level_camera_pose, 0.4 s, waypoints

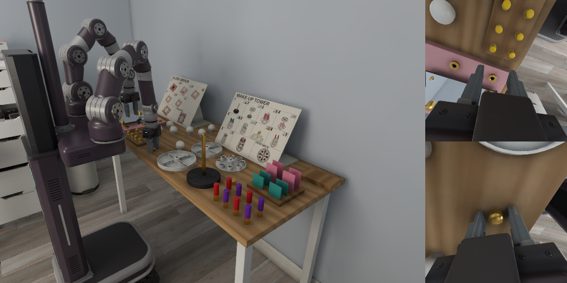R -298 587 1260, 0 100 0, -39 0 -92, 42. L -457 470 1476, 0 100 0, -68 0 -74, 42. Base. Camera 600, 0 40 92, 100 -1 0
R425647565500600500461500408042 L386617619500600500432500426042 B500500500

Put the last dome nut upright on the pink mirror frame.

R425647565500600500461500408000
